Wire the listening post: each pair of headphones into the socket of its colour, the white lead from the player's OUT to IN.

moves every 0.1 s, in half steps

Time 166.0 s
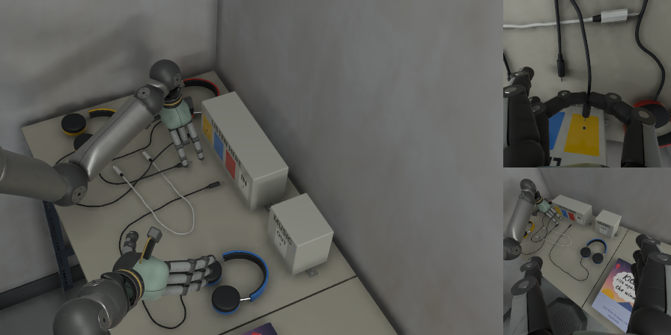C550 R479781435536554576589502455126t500425645i523574647m500574647r477574647e459767313 L474870588514599499455507589000t500511628i523422645m500494631r477422645e414835518

L532502517500506500500
L523500512
L512500506
L510500503
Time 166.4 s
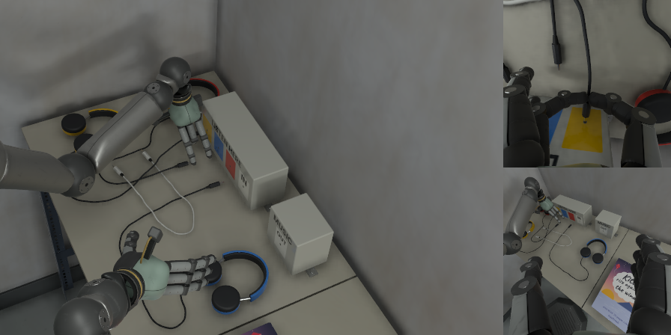C550 R479781436536554576589503455126t500425645i523574647m500574647r477574647e459767313 L480871591514599499457507590000t500511628i523422645m500494631r477422645e418831521

L508502502
L508502502
L507502504
L504496502
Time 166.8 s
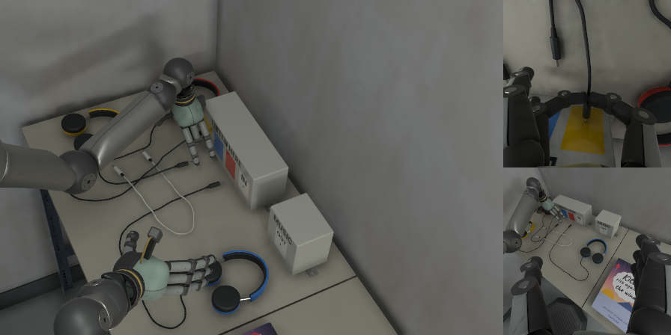C550 R479781435536554576589503455126t500425645i523574647m500574647r477574647e459767313 L482872592514599498457507590000t500511628i523422645m500494630r477422645e420829522

L503490499
L503486499t500495497i500498499m500509495r500497499
L503488499t500494497i500495498r500495498
L502490501i500494497m500510494r500493497
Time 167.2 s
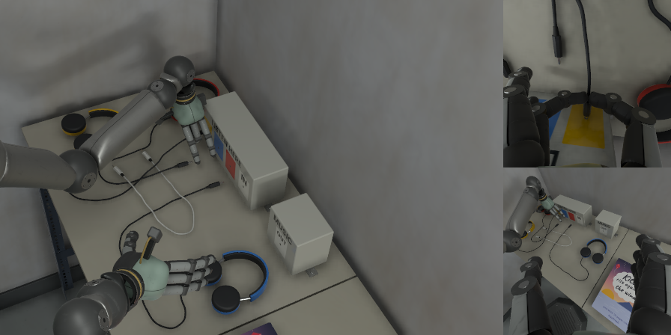C550 R479781435536554576589502455126t500425645i523574647m500574647r477574647e459767313 L482871592514599498457507590000t500511629i523420644m500494631r477420644e420829522

Lt500493496i500494497m500511493r500494497
Li500496497m500512492r500495497
L501496498t500492495i500496498r500496498
Lt500491495m500514491
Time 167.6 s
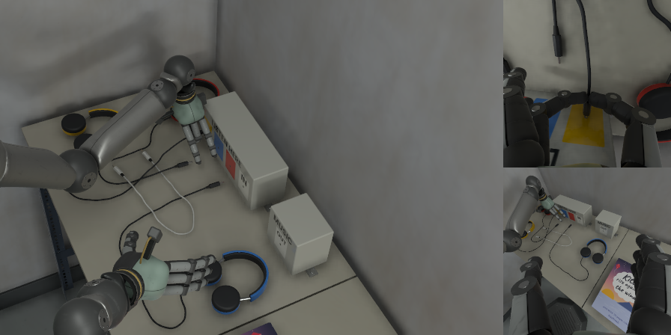C550 R479781435536554576589503455126t500425645i523574647m500574647r477574647e459767313 L483870592514599498457507590000t500511629i523413641m500494631r477413640e420828522

L503496499503504495500
L504496502505506491500t500490494i500499499m500515490r500501500
L505496503505506491500
L508496502505506491500t500489493m500517488r500502501
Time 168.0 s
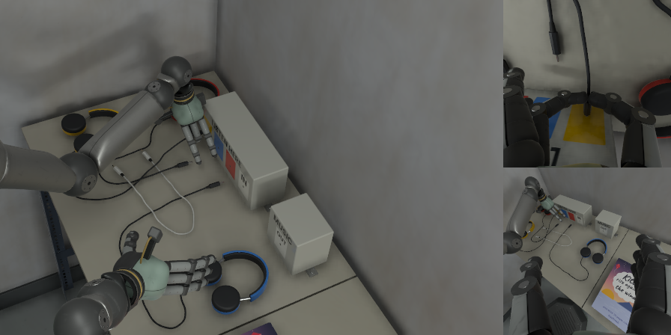C550 R479781435536554576589503455126t500425645i523574647m500574647r477574647e459767313 L483871593519598500461507592000t500511629i523412640m500494631r477414640e420830521

L510494503504504493500i500502501
L513492505503504495500
L515492506t500488492i500504502m500519487r500502501
L515494506
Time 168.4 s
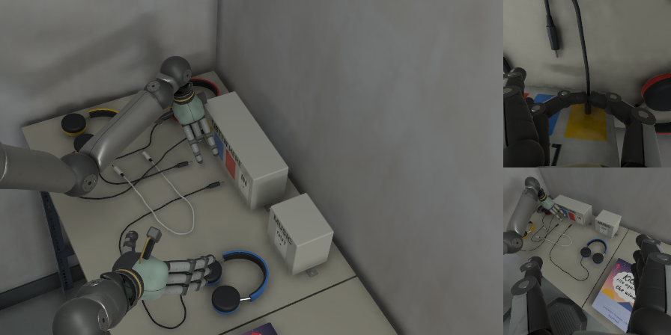C550 R479781435536554576589502455126t500425645i523574647m500574647r477574647e459767313 L485870593521598500462508592000t500511629i523414641m500493631r477415641e421829520

L510496503503500499500t500487491i500503502m500520485r500503502
hold
Lt500486490i500503502m500521484r500503502
hold
Lt500485490m500523483r500503501
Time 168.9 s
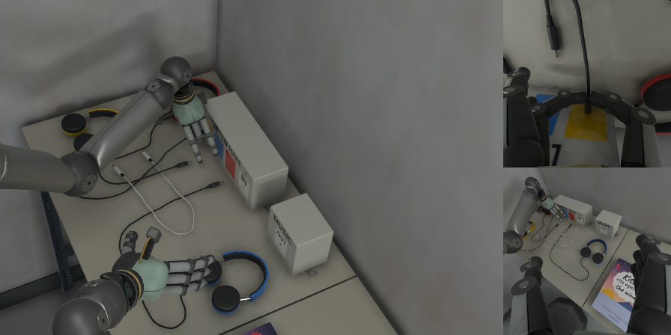C550 R479781435536554576589502455126t500425645i523574647m500574647r477574647e459768313 L485870593521598501462507592000t500511629i523418643m500493631r477418643e421829520

L504496502
L500496500t500485489i500501500m500523482
L496496498t500490492i500495497m500516487r500495497
L495496497t500500498i500487492m500501496r500484491
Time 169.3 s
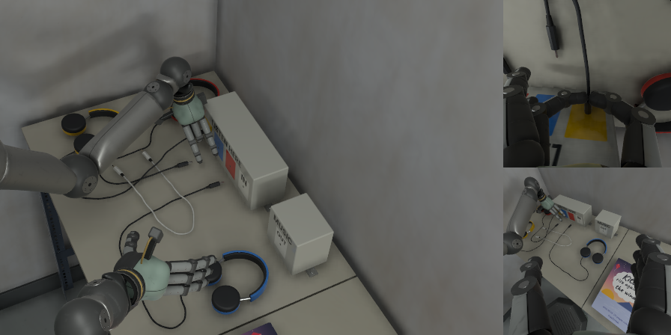C550 R479781435536554576589503455126t500425645i523574647m500574647r477574647e459768313 L485870593521598502462507592000t500511629i523416642m500494631r477418643e420830520

L495496497t500507499i500483489m500490499r500485491
L495496497t500509500i500485489m500488500r500483488
Lt500509501i500489492m500488502
Lt500505500m500495501
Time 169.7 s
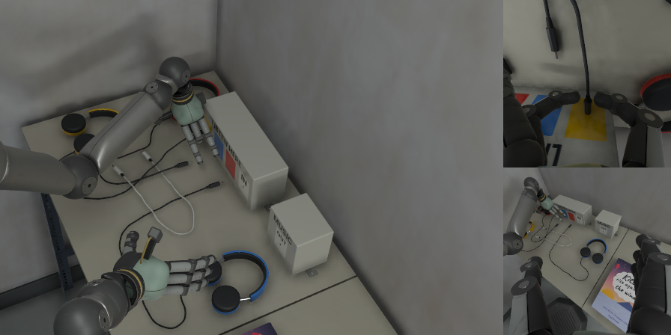C550 R479781435536554576589502455126t500425645i523574647m500574647r477574647e459767313 L484870593522598502463507592019t500519629i523398630m500482630r477400631e420830519

Lt500501500r500497497
hold
L497496496
L494484495
L489470490
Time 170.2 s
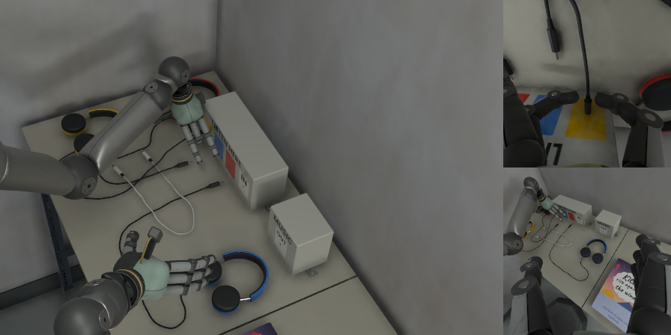C550 R479781436536554576589503455126t500425645i523574647m500574647r477574647e459767313 L484869593522598502463507592019t500519629i523399630m500482630r477398629e420831519

L491462477499500497500
L496462460498498495500
L508474437499498493500
L522488419500496491500
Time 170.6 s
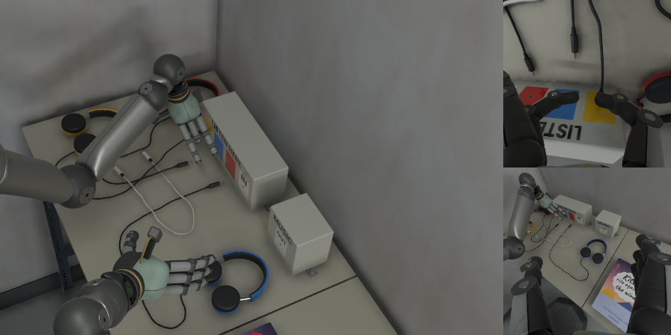C550 R479781436536554576589502455126t500425645i523574647m500574647r477574647e459767313 L484862585525597502462508592019t500519629i523399630m500482630r477398629e419834513

L530500408499496488500
L530508408498496487500
L527516415498496490500
L524520424500498491500
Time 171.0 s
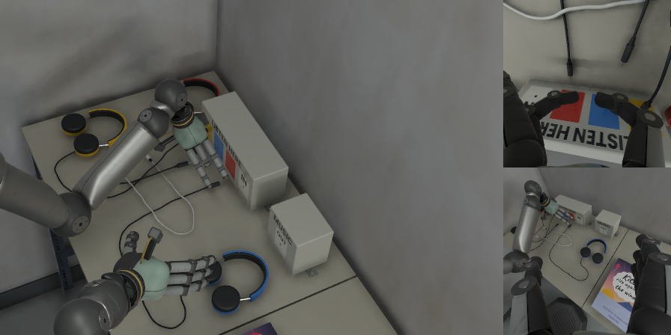C550 R479781435536554576589503455126t500425645i523574647m500574647r477574647e459767313 L490864565533594502460512591019t500519629i523399630m500482630r477398629e417841499

L519520442499498493500
L513516462498498495500
L506510480
hold
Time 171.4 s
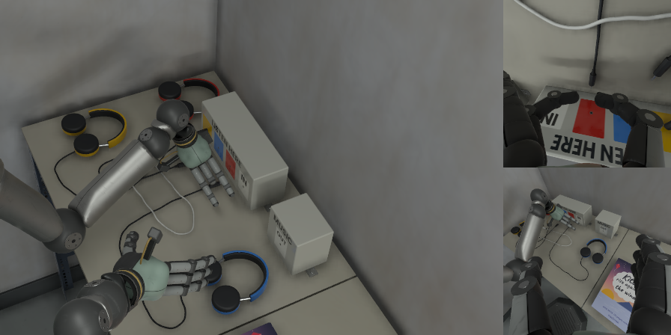C550 R479781435536554576589503455126t500425645i523574647m500574647r477574647e459767313 L494868556536593502459514590019t500519629i523399630m500482630r477398629e416844492

hold
hold
hold
L498522499
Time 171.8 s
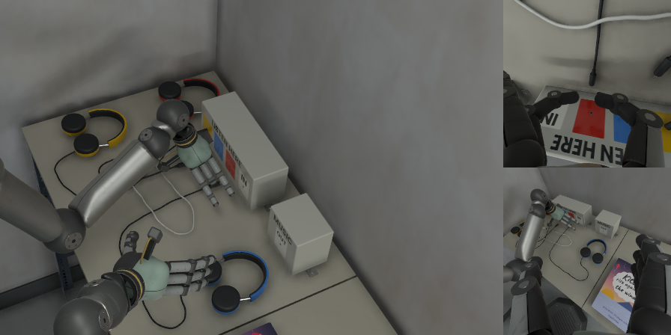C550 R479781435536554576589503455126t500425645i523574647m500574647r477574647e459767313 L494868556536593502459514590019t500519629i523399630m500482630r477398629e416844492

L500546500
L500554500
L498548499t500498500m500502500
L498536499t500495500m500505500
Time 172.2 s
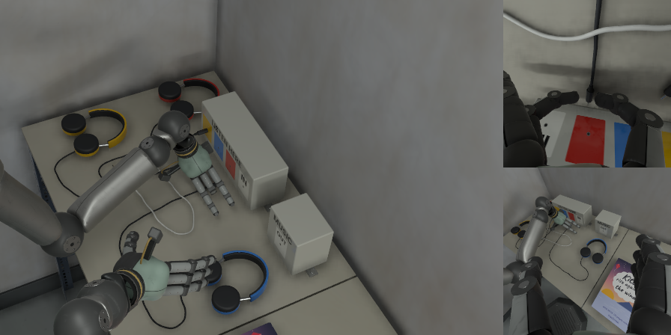C550 R479781435536554576589503455126t500425645i523574647m500574647r477574647e459767313 L494879557536593502459514590019t500519629i523399630m500482630r477398629e415845489

L498526499t500495500
L498512499t500496500m500505500
L496508498t500498501m500505500
Lt500498501m500505500
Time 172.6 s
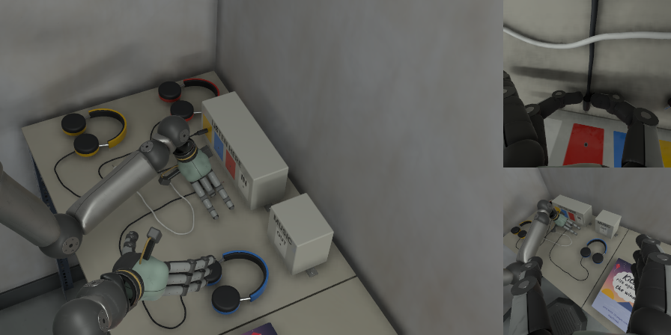C550 R479781435536554576589502455126t500425645i523574647m500574647r477574647e459767313 L494882557536593502459514590008t500513627i523399630m500488630r477398629e414845489

L497506496m500505500
Lt500503502m500501500
Lt500497499i500501500m500509495r500501501
Lt500492496i500503503m500516489r500503503
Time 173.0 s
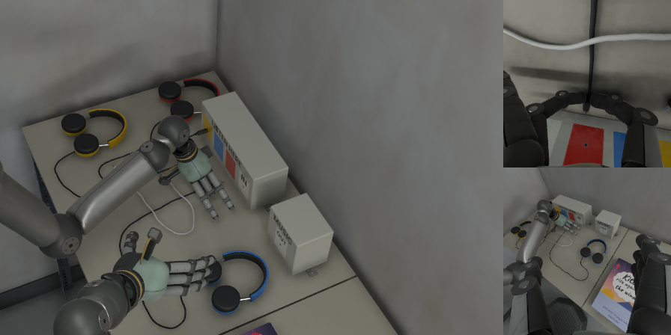C550 R479781435536554576589503455126t500425645i523574647m500574647r477574647e459767313 L494882557536593503459513590003t500512627i523399631m500492630r477398629e414845489

Lt500491495i500505504m500517489r500505504
L497502496t500490495i500505504m500517488r500506505
L499488497t500489495i500505504m500517488r500506505
L498472499t500489494i500506504m500518487r500506505
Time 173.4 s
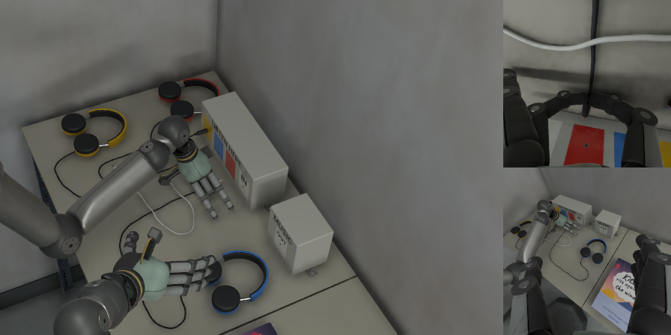C550 R479781435536554576589503455126t500425645i523574647m500574647r477574647e459767313 L494881557536593502459514590000t500511627i523405636m500494629r477404634e414845489

L494452503500500500500t500489494i500504503m500519487r500507505
L486444506501500503500t500492496i500504503m500515491r500507504
L471448516497498510500t500494498i500505503m500511494r500507504e496494543
L456456529496496516500i500503502r500507504
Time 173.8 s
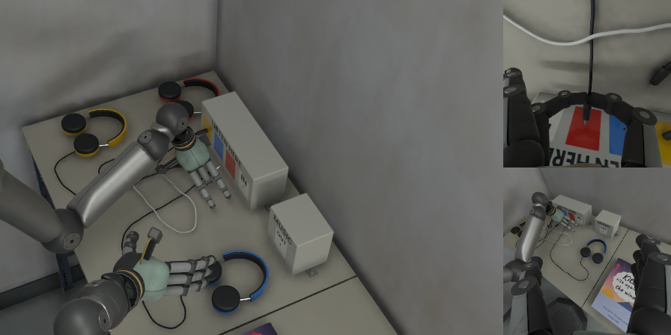C550 R479781435536554576589503455126t500425645i523574647m500574647r477574647e459767313 L491871558533594502458513590000t500511628i523411640m500494630r477412639e414844494

L445472541495496522500t500492497m500512493r500506504
L443492549496496525500t500493496i500502501m500511493r500506503
L456506545496496521500i500501501r500507503
L473512534497498514500t500493496m500512493
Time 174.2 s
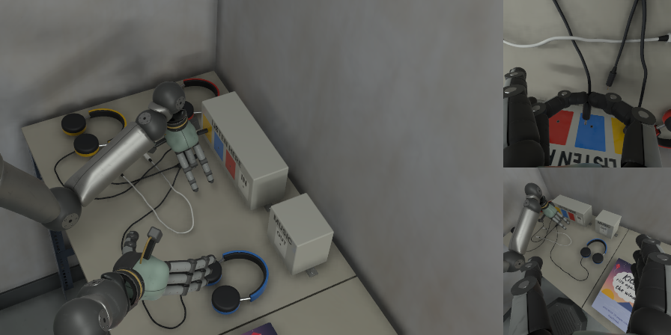C550 R479781435536554576589503455126t500425645i523574647m500574647r477574647e459767313 L480868568517599500454508588000t500511629i523413641m500494631r477419643e412842506

L486506518i500501500r500503502
L493500505501500503500i500499499
hold
L499498497i500503501
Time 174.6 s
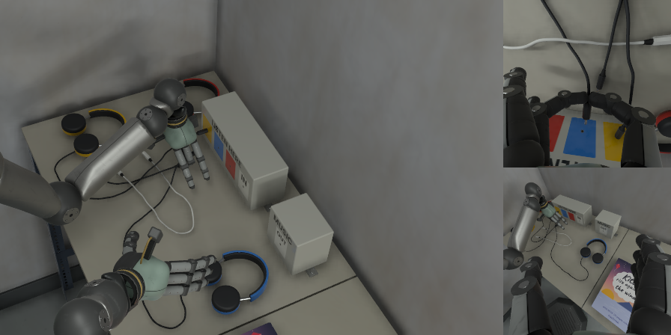C550 R479781435536554576589503455126t500425645i523574647m500574647r477574647e459767313 L478869570514599499453507588000t500511629i523413641m500494631r477422645e411841509

hold
hold
Li500505502
L501498498
Li500504502
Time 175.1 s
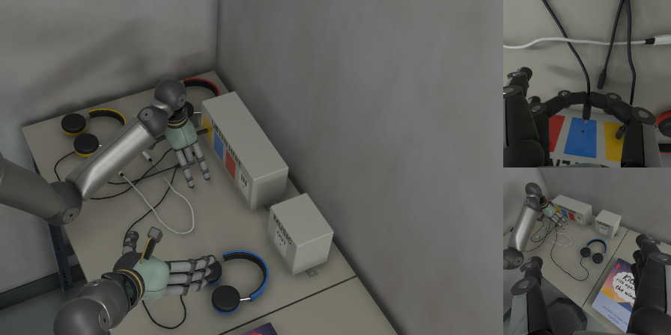C550 R479781435536554576589503455126t500425645i523574647m500574647r477574647e459767313 L479870570514599499453507588000t500511629i523420644m500494631r477422645e412841509

hold
hold
L516502508500504500500
L534508518500510500500
L539510520501510498500
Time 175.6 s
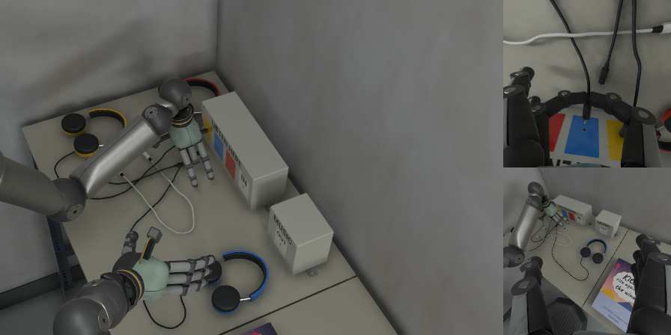C550 R479781435536554576589502455126t500425645i523574647m500574647r477574647e459767313 L483871572514599499456507590000t500511629i523422645m500494631r477422645e415839510

L534510518501508498500t500491495m500514491
L523506512t500493496i500501500m500512493
L514502507
L509502505
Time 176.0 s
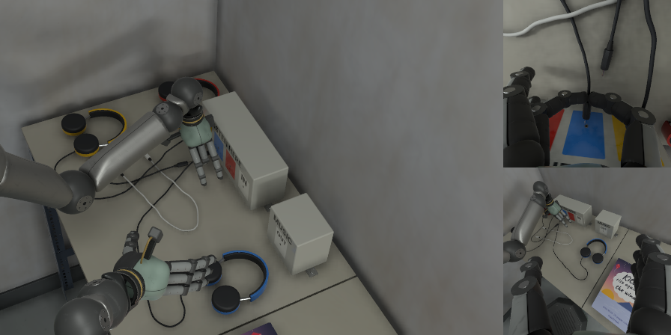C550 R479781435536554576589503455126t500425645i523574647m500574647r477574647e459767313 L488873575514599498460507591000t500511629i523423645m500494631r477422645e419835513

L507502504m500512492
L508502502
L508500502
L504492502
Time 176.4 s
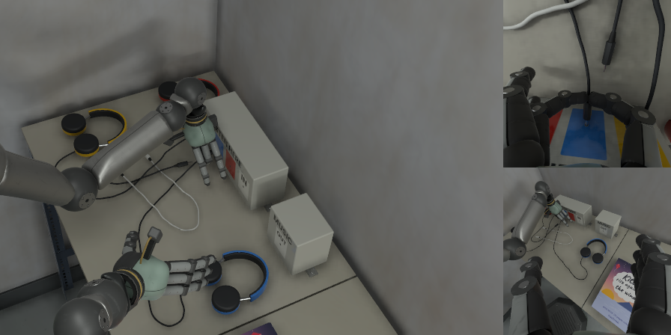C550 R479781435536554576589503455126t500425645i523574647m500574647r477574647e459767313 L490874576514599498460507591000t500511629i523423645m500494631r477422645e421834513

L502482501t500492495m500513491
L502476501t500490494i500499500m500516489
L502476501t500489492m500518487
L504482502t500487491m500520485
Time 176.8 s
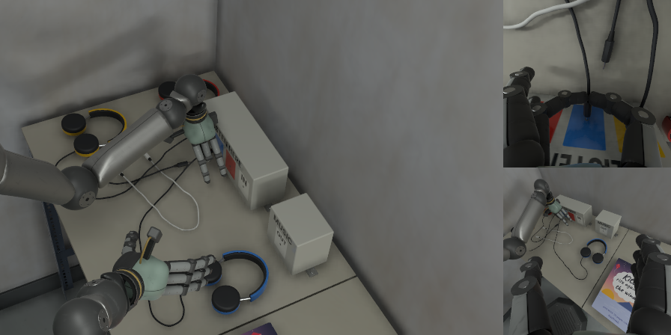C550 R479781435536554576589503455126t500425645i523574647m500574647r477574647e459767313 L490871576514599498460507591000t500511629i523422645m500494631r477422645e421833514

Lt500485490m500522483
Lt500484489m500524481
Lt500484488
hold
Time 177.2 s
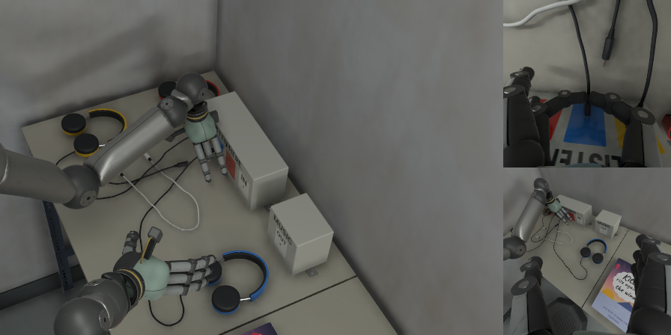C550 R479781436536554576589503455126t500425645i523574647m500574647r477574647e459767313 L491871576514599498460507591000t500511630i523422645m500494631r477422645e421833514

L500492500503502495500m500525480
L502492501505504491500
L505492503506504489500
L509492505506502489500
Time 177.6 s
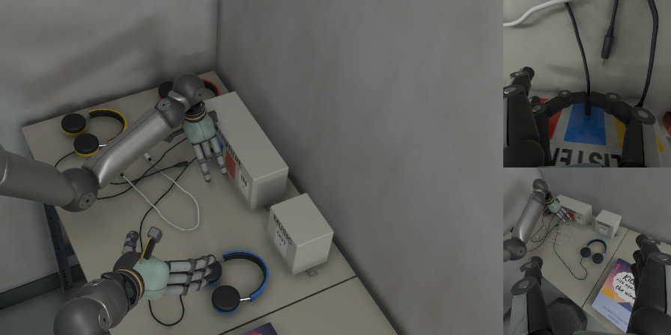C550 R479781435536554576589502455126t500425645i523574647m500574647r477574647e459767313 L491871577518598499462507592000t500511630i523422645m500494631r477422645e421834512

L512490504505502491500
L512490506
L516492508
L516492508504502497500
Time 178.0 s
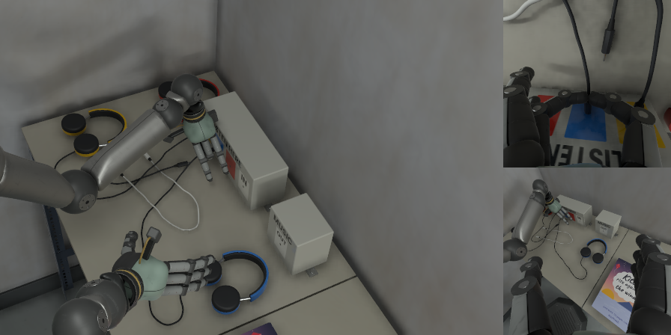C550 R479781435536554576589502455126t500425645i523574647m500574647r477574647e459767313 L492870577521598501462507592000t500511630i523422645m500494631r477422645e421834512

L511492506
L511492506502500496500
hold
hold
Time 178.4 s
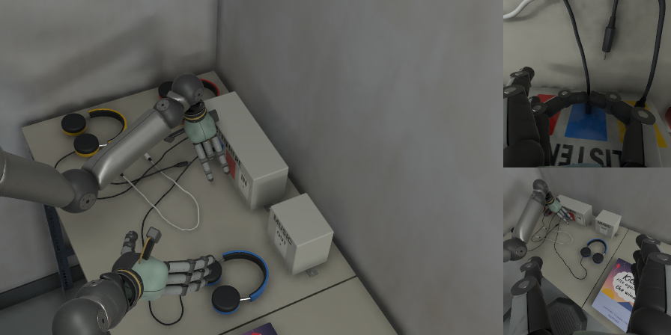C550 R479781435536554576589502455126t500425645i523574647m500574647r477574647e459767313 L493870577521598501463508592000t500511630i523422645m500494631r477422645e421834512

L505494503
L500494500m500524481
L496496498t500489492i500494497m500517487r500494497
L493496496t500500497i500485491m500501495r500484490
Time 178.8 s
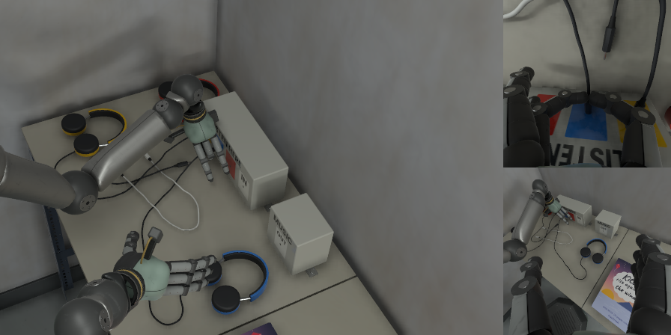C550 R479781435536554576589503455126t500425645i523574647m500574647r477574647e459768313 L493870577522598501463507592000t500511630i523421645m500494631r477421645e421834511

Lt500508500i500481489m500490499r500482489
Lt500509500i500484489m500488500
Lt500509500i500488491m500488501r500490492
Lt500504500i500495496m500494501r500492493
